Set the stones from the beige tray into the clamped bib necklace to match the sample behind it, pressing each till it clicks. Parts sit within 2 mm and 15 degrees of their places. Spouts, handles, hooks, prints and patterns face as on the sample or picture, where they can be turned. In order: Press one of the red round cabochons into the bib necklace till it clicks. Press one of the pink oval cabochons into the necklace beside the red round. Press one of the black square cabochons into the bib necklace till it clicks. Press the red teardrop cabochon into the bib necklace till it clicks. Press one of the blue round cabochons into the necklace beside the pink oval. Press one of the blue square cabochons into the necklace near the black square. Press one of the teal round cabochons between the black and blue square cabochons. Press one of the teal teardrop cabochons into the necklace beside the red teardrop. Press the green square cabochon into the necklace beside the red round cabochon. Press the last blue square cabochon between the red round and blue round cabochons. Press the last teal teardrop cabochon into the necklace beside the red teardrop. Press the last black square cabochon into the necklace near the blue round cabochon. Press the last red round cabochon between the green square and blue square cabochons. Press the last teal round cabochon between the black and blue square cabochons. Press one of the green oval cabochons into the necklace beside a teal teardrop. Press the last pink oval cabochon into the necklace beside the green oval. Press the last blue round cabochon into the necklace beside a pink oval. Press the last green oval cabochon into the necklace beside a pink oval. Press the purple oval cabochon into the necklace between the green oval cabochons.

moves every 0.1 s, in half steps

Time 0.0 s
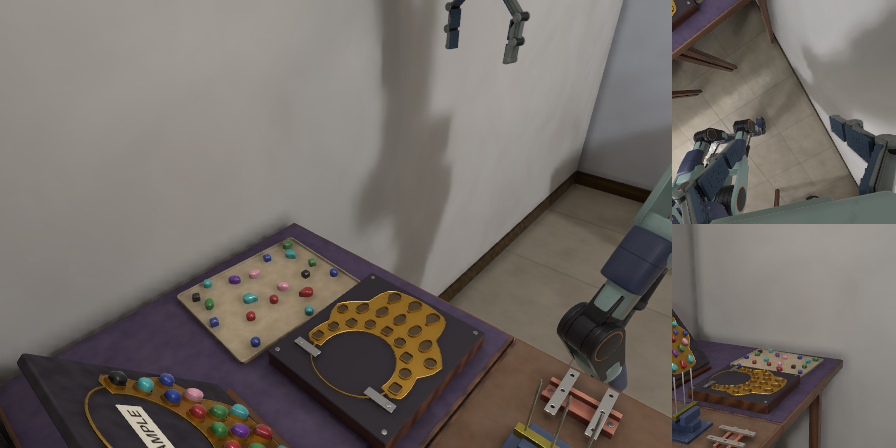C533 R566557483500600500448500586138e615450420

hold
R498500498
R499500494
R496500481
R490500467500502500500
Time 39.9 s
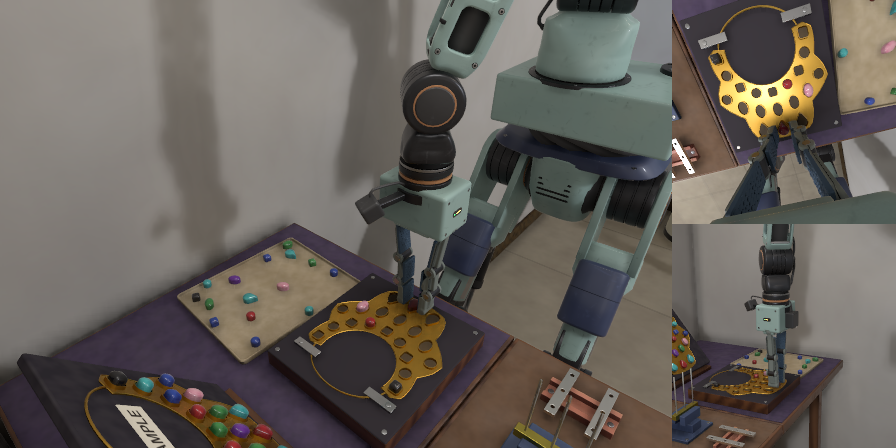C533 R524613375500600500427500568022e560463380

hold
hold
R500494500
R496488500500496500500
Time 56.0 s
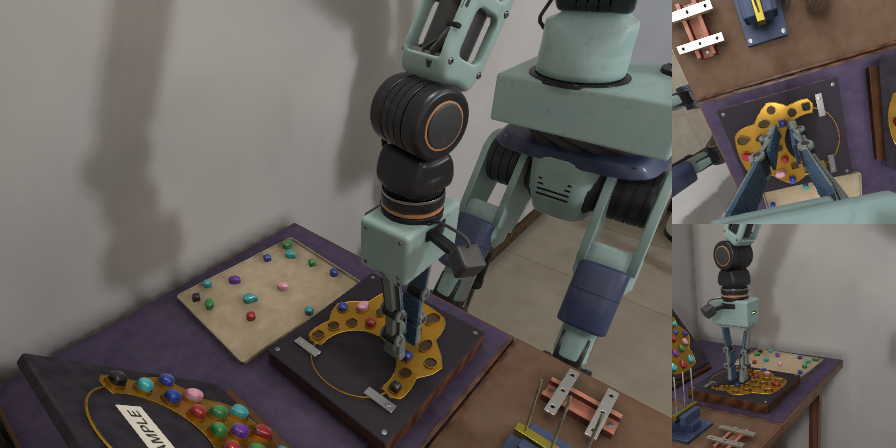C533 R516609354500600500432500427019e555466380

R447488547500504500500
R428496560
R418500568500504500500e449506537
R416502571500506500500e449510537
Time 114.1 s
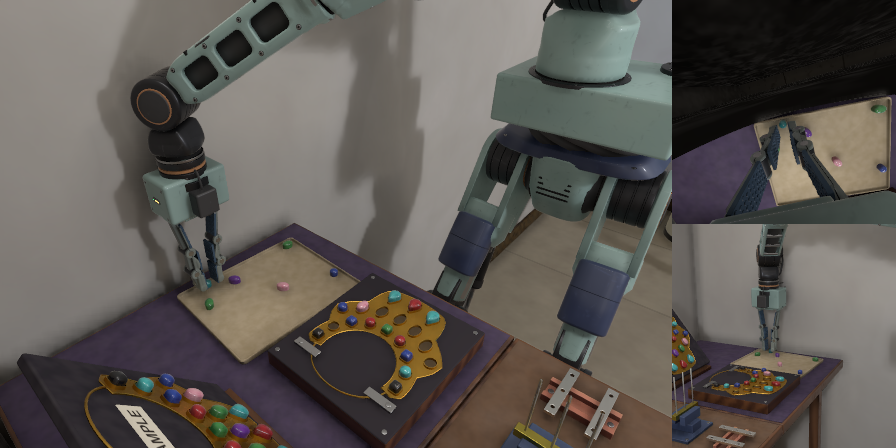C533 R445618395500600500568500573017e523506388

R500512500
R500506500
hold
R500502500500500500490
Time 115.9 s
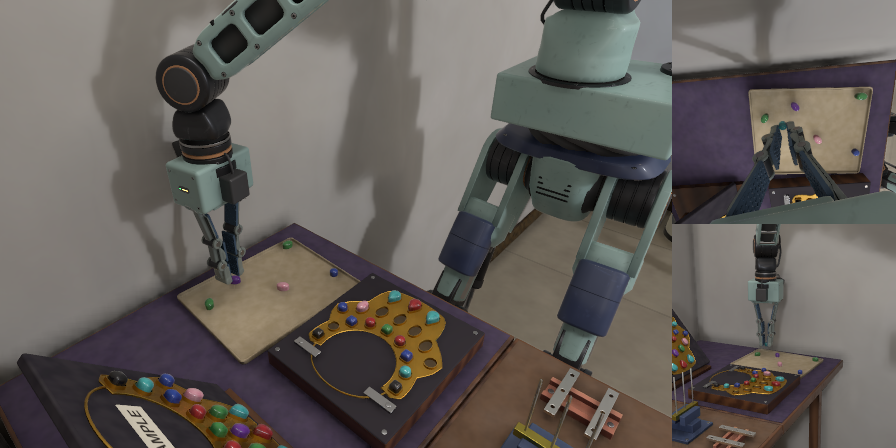C533 R458609388499600500551501586012e531494382

R588478451501458498500e564446463
R591488450501456498500
R592494449501456498500
R591498450501456498500
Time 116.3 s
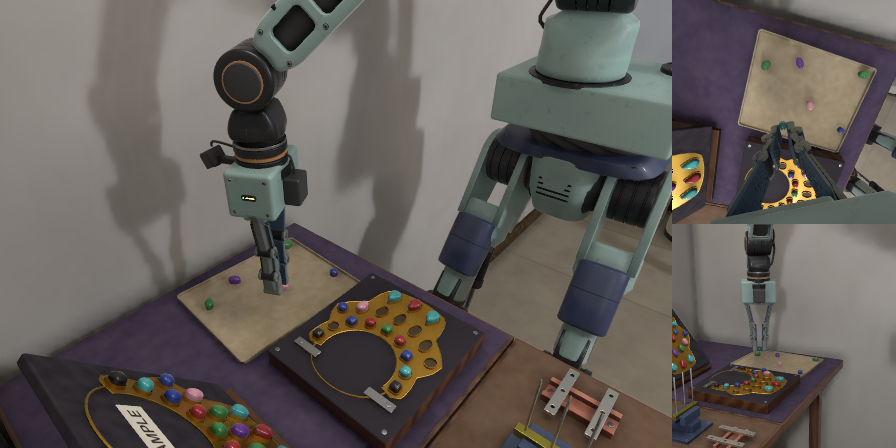C533 R478606377500600499520501598012e545482376

R590500452501456498500
R582502455501460498500
R573504459501466498500e546480485
R553512471501476498500
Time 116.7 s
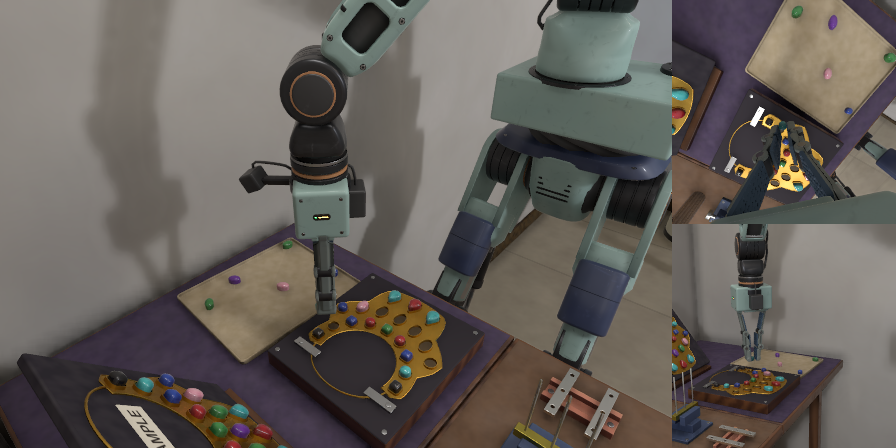C533 R495607368500600500492500600012e556475373

R532518483500486500500
R513518493498494499500
R504516497
R500510500
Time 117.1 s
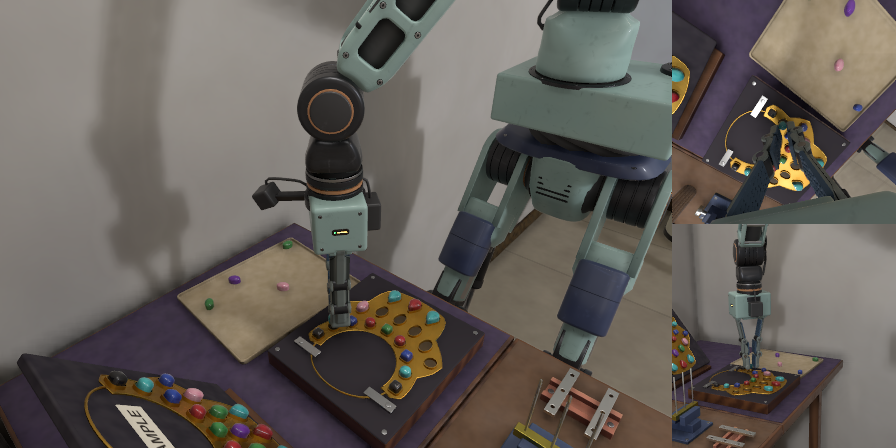C533 R497611366500600500488500599012e557476372

R500506500
hold
hold
hold
R500504500
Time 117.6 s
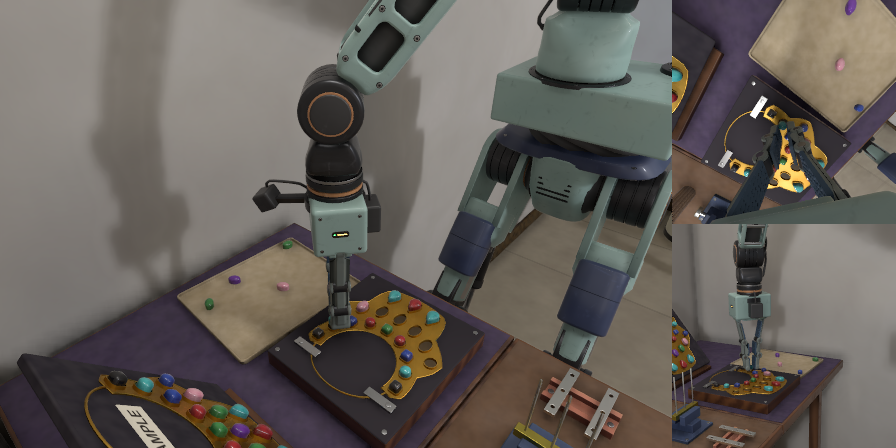C533 R497611366500600500488500599012e556476371

R499508502
R499512502
R500514500
R500516500
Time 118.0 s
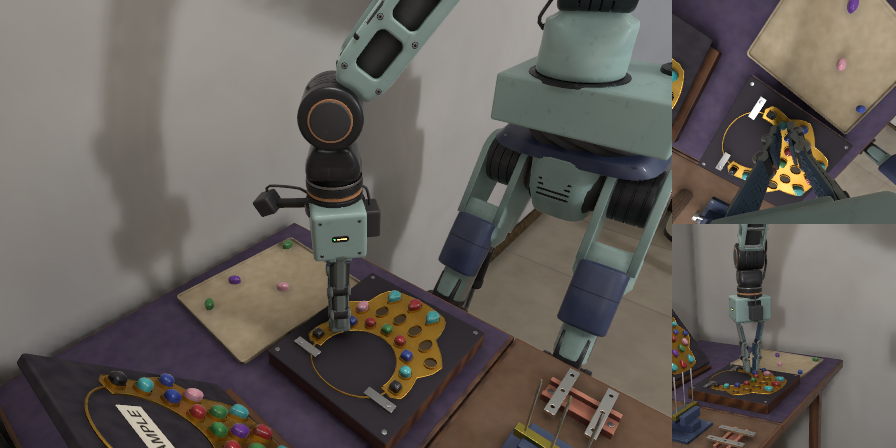C533 R497613366500600500488500599012e555477371

R500520500
R500524500
R500524500
R500520500
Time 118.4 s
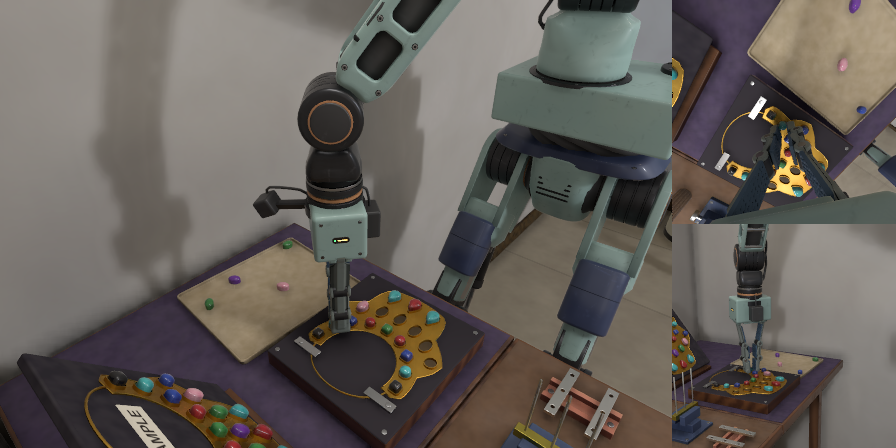C533 R497613366500600500487500599012e555478371

R500510500
R500502500
R500496500
hold
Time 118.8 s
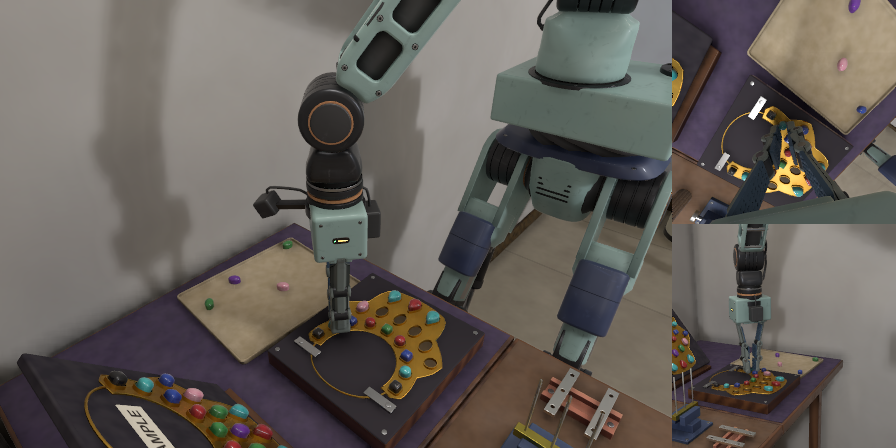C533 R497613366500600500487500599012e555477371

hold
R500494500500502500510
R500494500500502500504
R500496500
hold
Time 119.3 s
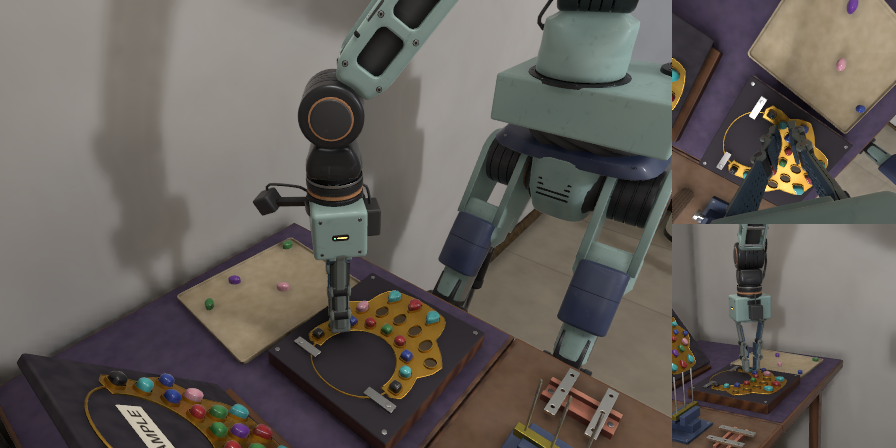C533 R497612366500600500488500599016e556477372

R500498500
R500490500
R496484507500498500500
R493482517500494500500
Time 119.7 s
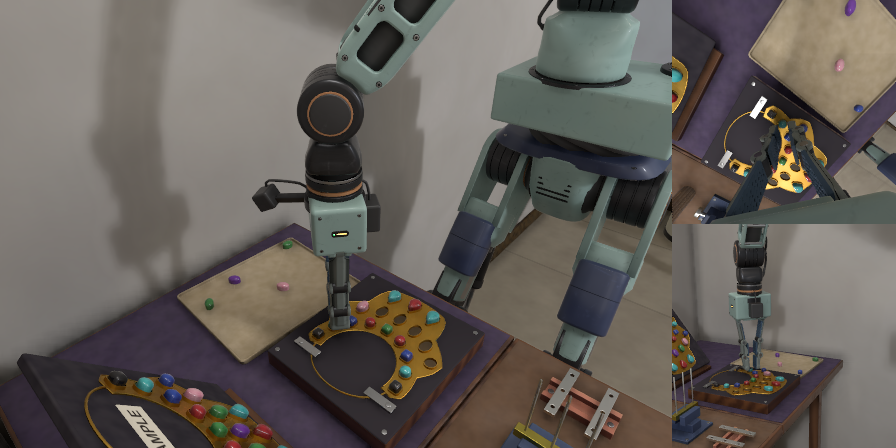C533 R497611367500600500487500599016e556476372

R485482537500490500500
R474490559500484500500e474488525
R466498579500480500503
R462500591500476500500
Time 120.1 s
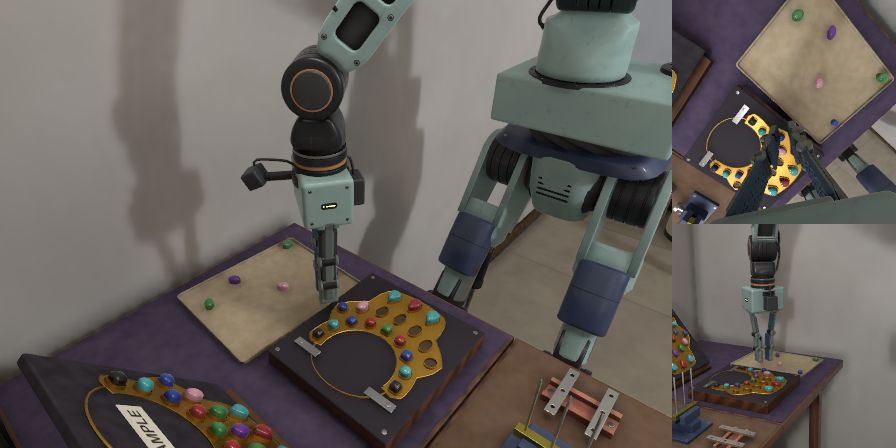C533 R492608379500600500476500597019e550473378

R459498596500474500500
R459500600502474501500
R460508599501474498500
R458516598501474498500
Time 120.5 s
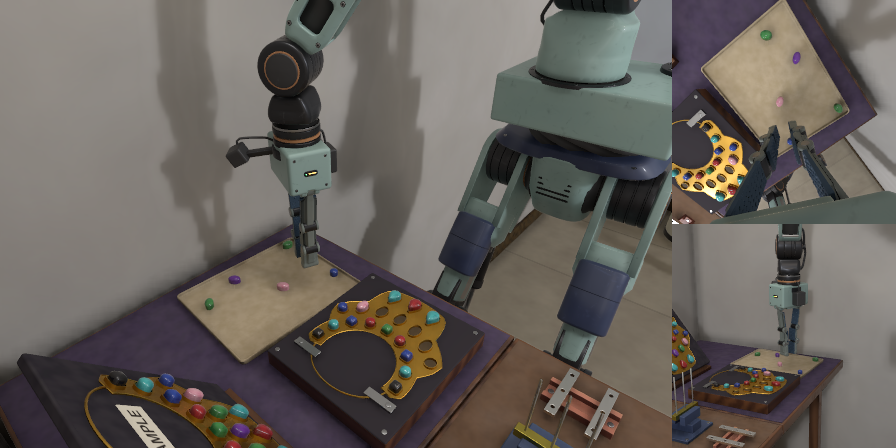C533 R483609400500600500458500591019e538471390

R459522596500476500500e445516555
R463522589499476502500e451518551
R469522572500480500500e458518546
R479518550502486501500e472514533
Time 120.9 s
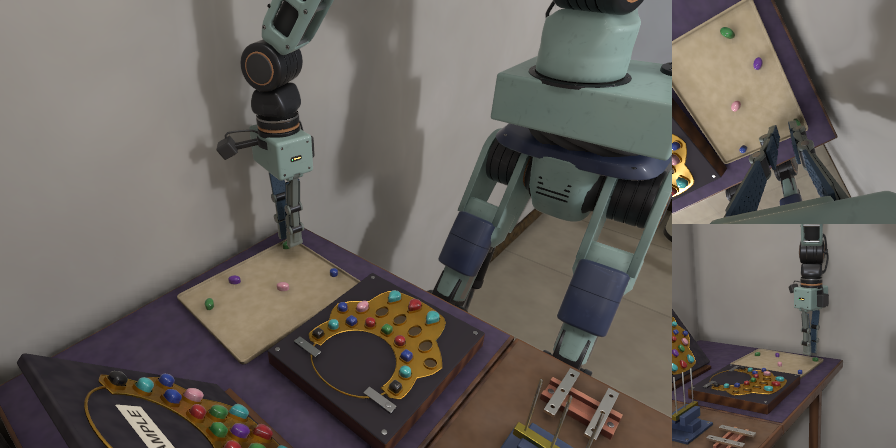C533 R475613419501600499443501582019e527475402

R488512528502492501500e485510517
R496506512
R499502502
hold
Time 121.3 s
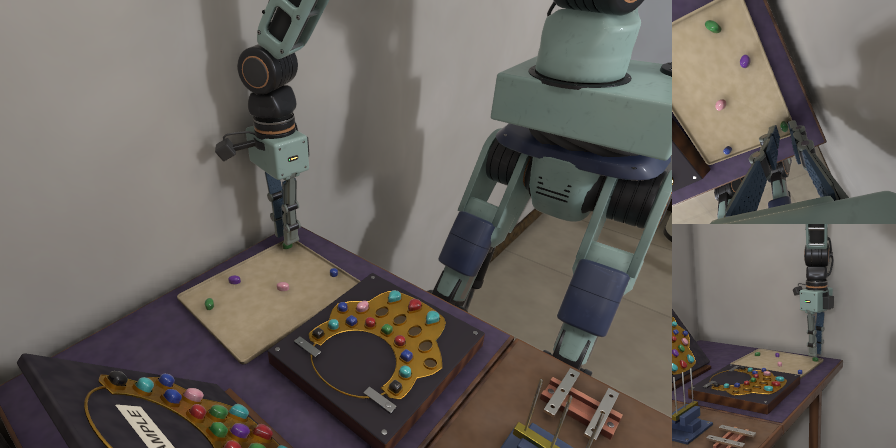C533 R474615423500600500440500580019e525476404

hold
R500504500
R500510500
R500516500
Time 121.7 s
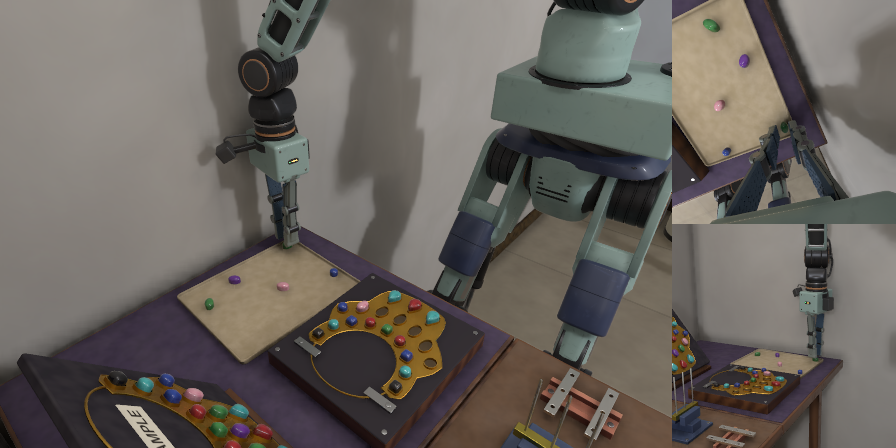C533 R474617423500600500440500580019e524477404

R499516502
R499512502
R500506500
R502502496
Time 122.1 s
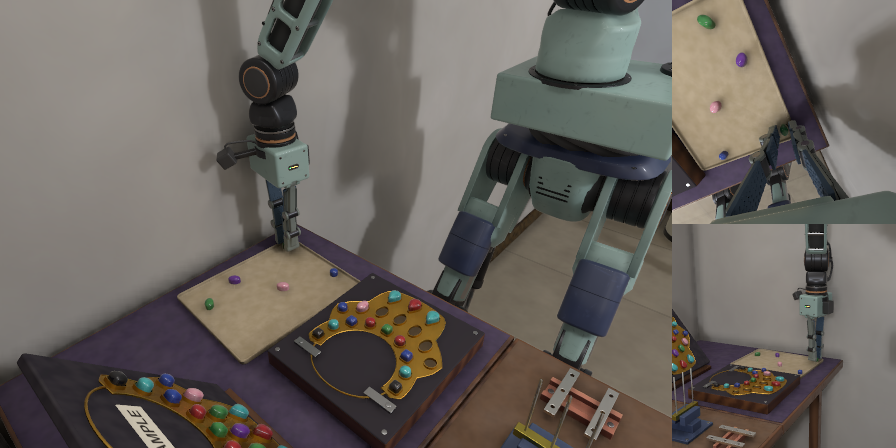C533 R474619423500600500440500580019e523479405

R505500494
R508500488
R509500487
R508500488
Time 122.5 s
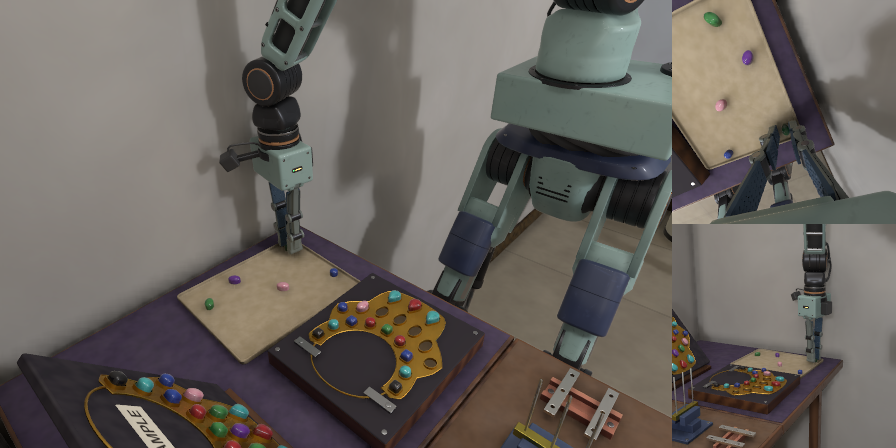C533 R475619421500600500440500580019e524478403

R506500492
hold
R499502502
R498502504500500500489
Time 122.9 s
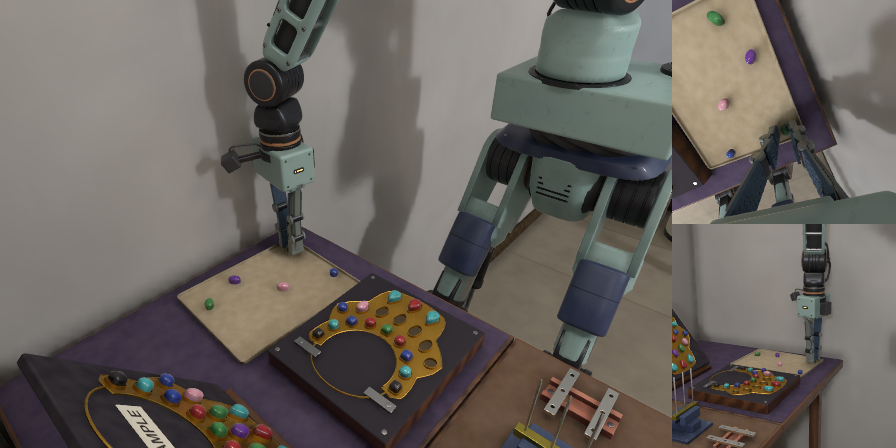C533 R476619420500600500440500580019e524478403

hold
hold
hold
hold
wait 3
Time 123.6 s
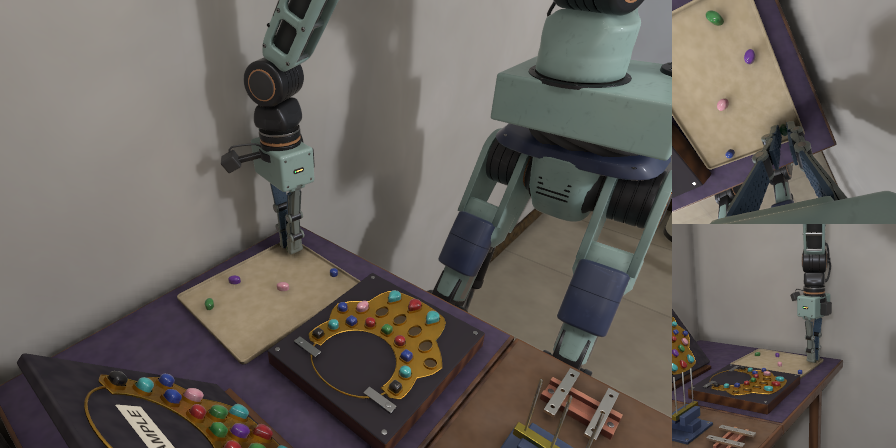C533 R476619420500600500440500580012e524478403

R500492500
R502484496
R512474486
R523466473500498500500
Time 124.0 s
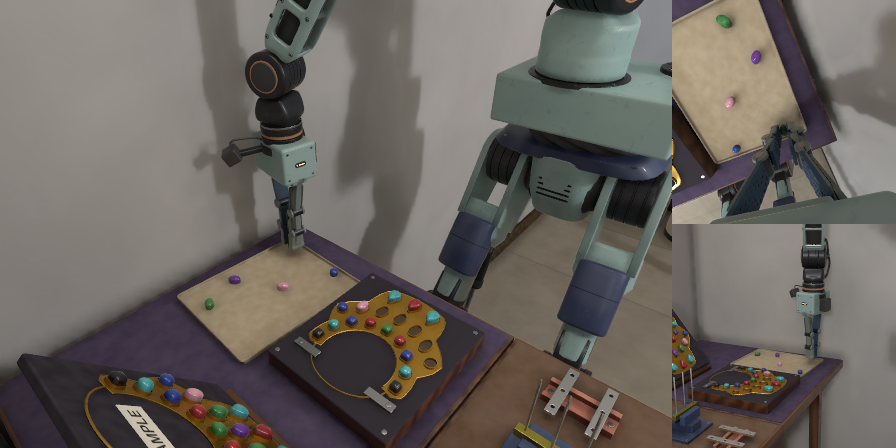C533 R477615418500600500440500580012e526475403

R538460452500494500500
R554460435501494498500
R565468423501494498500e562464454
R566480421500492500500e561472455
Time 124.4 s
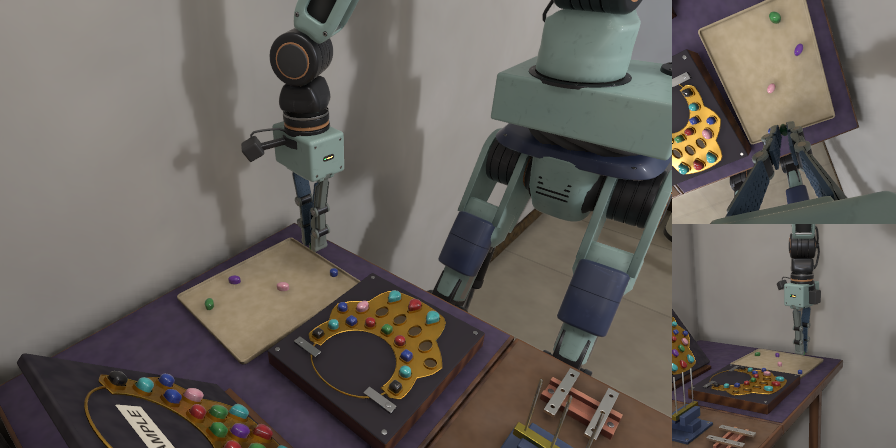C533 R489607404500600500436500577012e538467396

R566490420500492500500
R567496418501492498500
R567500418501494498500
R567502418498494499500
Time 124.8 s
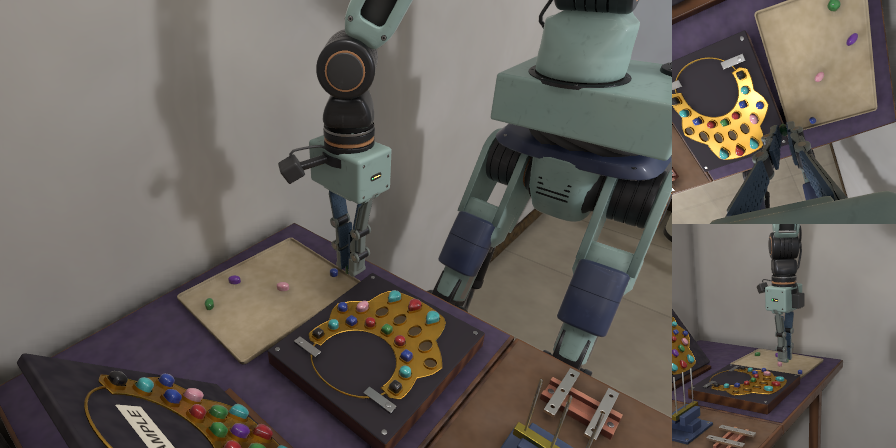C533 R504607386500600501432499573012e550463387

R567502418498492499500
R566502421498492499500e555500463
R562510424500492500500e552506461
R556516430500494500500e543512466
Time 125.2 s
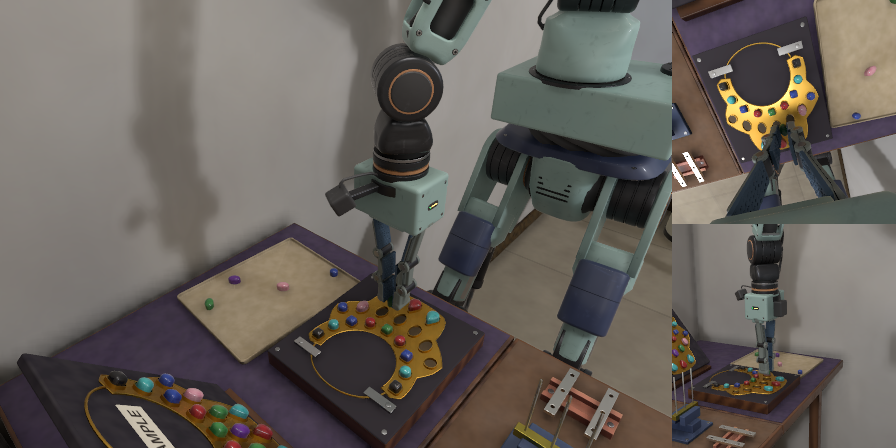C533 R518608369500600500428499569012e561463379

R543518448498496499500
R528518467
R513512484498498499500
hold
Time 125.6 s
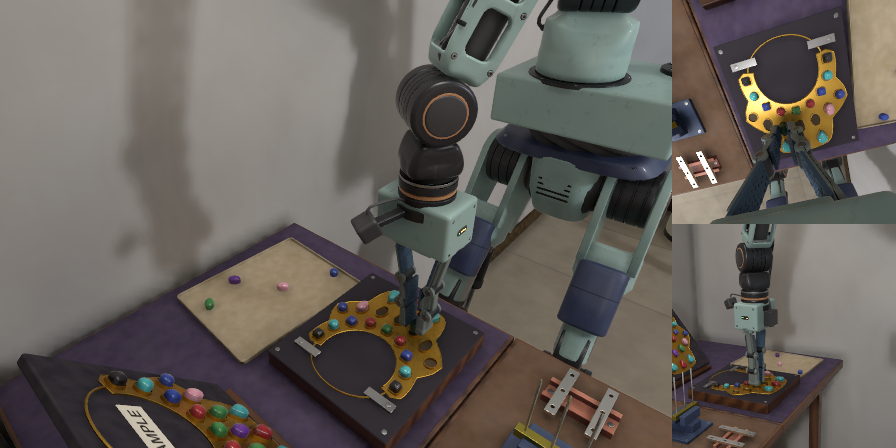C533 R523611363500600500427500568012e565465375

hold
R499500502
hold
hold
R500504500
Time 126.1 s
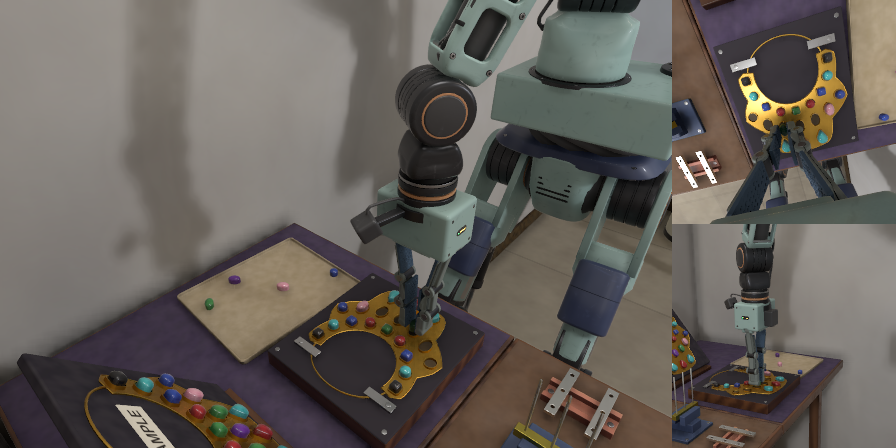C533 R523611363500600500427500568012e565465375

R500508500500502500500
R500512500
R500514500
R500516500
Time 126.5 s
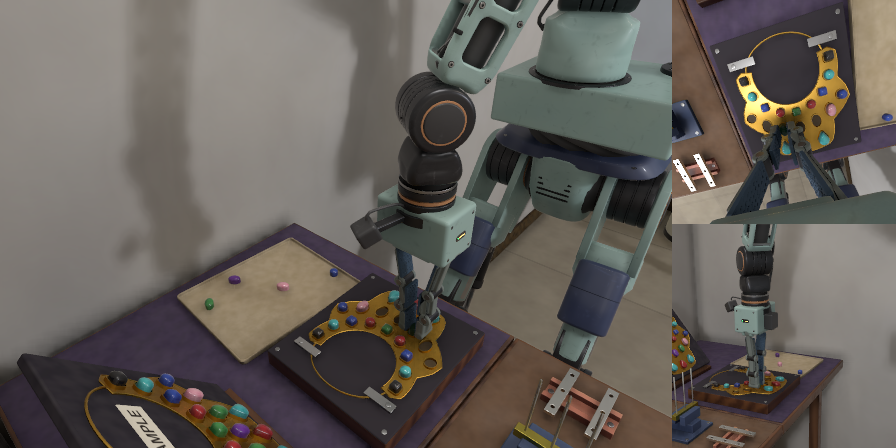C533 R523613363500600499427500569012e564467375

R500520500
R500522500
R500524500502500501490
R500518500
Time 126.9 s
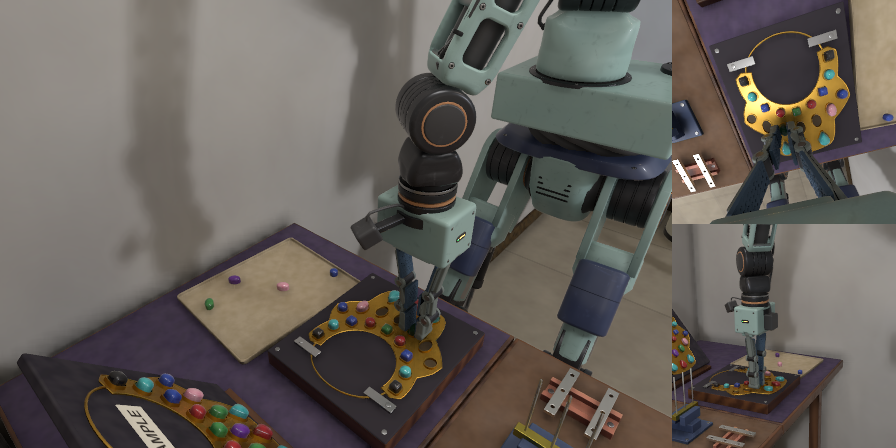C533 R523613363500600500427500569012e564467374

R500510500
R500504500
R500498500
R500496500
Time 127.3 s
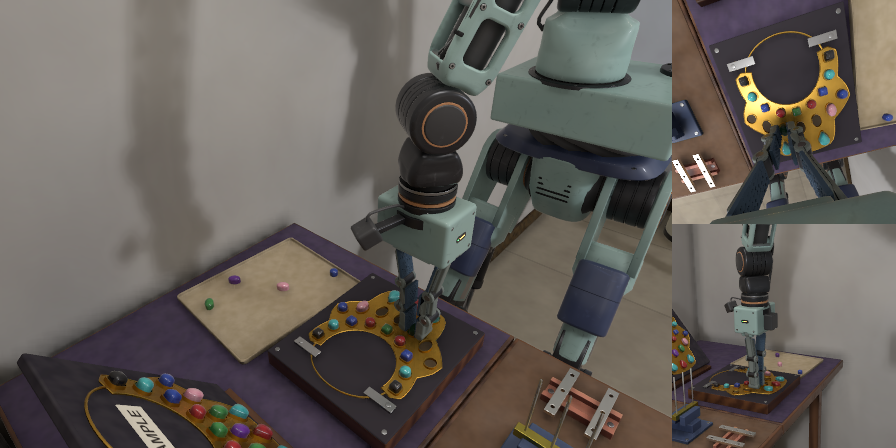C533 R523613363500600500427500569012e564467375

hold
hold
R500496500500500500510
R500496500500500500508
hold
